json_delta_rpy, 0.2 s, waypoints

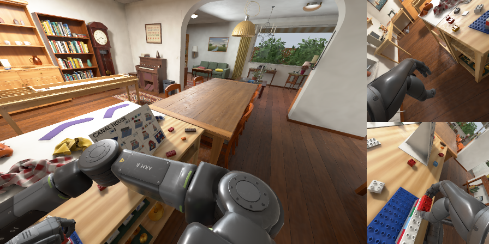R 451 12 83, 0 -1 -100, -2 -100 1, 41, tips 14 18 124, 24 74 125, 6 74 125, -10 43 56, -22 42 51. L 361 431 131, 0 0 -100, -100 9 0, 42, tips 15 -18 124, 24 -75 125, 7 -75 126, -10 -41 66, -21 -39 60. Base. Head -58 30. Camera 65 -73 613, 43 -74 -52, -85 -53 4

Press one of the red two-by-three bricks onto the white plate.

{"right": {"position": {"x": 0.2, "y": -0.4, "z": -1.8}, "grip": 0.28, "thumb": {"thumb_x": 3.1, "thumb_y": 36.9, "thumb_z": -11.9}, "index": {"index_x": -2.4, "index_y": -18.0, "index_z": -5.0}, "middle": {"middle_x": -0.4, "middle_y": -18.6, "middle_z": -6.2}, "ring": {"ring_x": -0.1, "ring_y": 0.3, "ring_z": -0.2}, "little": {"little_x": 0.7, "little_y": -0.9, "little_z": 0.8}}, "left": {"position": {"x": -0.6, "y": -0.7, "z": 0.5}, "rotation": {"roll": 0.3, "pitch": -0.3, "yaw": 0.0}, "thumb": {"thumb_x": 0.0, "thumb_y": 1.1, "thumb_z": 0.0}, "index": {"index_x": 0.0, "index_y": -0.6, "index_z": 0.0}, "middle": {"middle_x": 0.0, "middle_y": 0.1, "middle_z": 0.0}, "ring": {"ring_x": 0.0, "ring_y": 0.0, "ring_z": -0.3}, "little": {"little_x": -0.2, "little_y": 0.0, "little_z": -0.2}}, "base": {"forward": 0.0, "left": -0.1, "turn_left": 0.0}}
